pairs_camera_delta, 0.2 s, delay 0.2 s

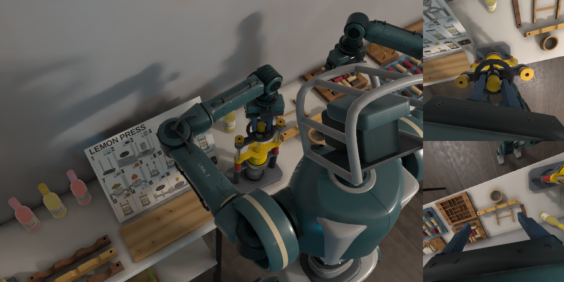R 422 -211 1365, 1 58 81, -90 36 -25, 102. L 154 -46 1287, 1 58 81, 100 -8 5, 34. Base. Camera 1321, -1 -58 -81

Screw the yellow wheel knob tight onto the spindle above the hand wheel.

R: position x=+0 y=+0 z=+0 | L: position x=+0 y=+0 z=+0 rotation rx=-0.1 ry=-32.3 rz=-44.7 | base forward=+0 left=+0 turn_left=+0.0
